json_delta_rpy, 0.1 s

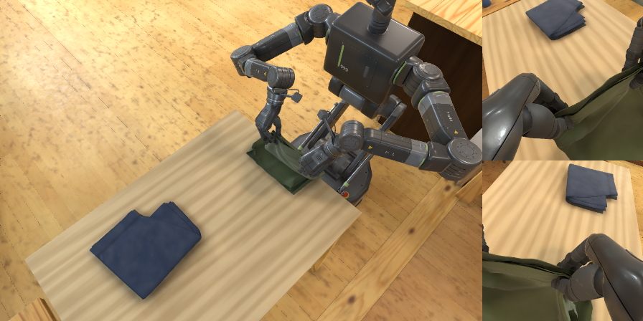R 491 -18 956, -10 39 -92, 98 -13 -17, 0, tips 17 37 125, 22 52 126, 5 50 125, -12 47 122, -28 49 110. L 491 113 956, -21 -35 -91, -98 13 17, 0, tips 15 -37 126, 21 -51 126, 2 -51 126, -13 -47 122, -28 -49 109. Base. Camera 1074 427 1965, -36 -39 -85, -73 69 -1

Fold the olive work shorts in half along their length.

{"right": {"position": {"x": 7.2, "y": -0.7, "z": -8.9}, "rotation": {"roll": 0.3, "pitch": 1.8, "yaw": 0.0}}, "left": {"position": {"x": 8.2, "y": -1.4, "z": -8.5}, "rotation": {"roll": -0.1, "pitch": 1.4, "yaw": 0.0}}}
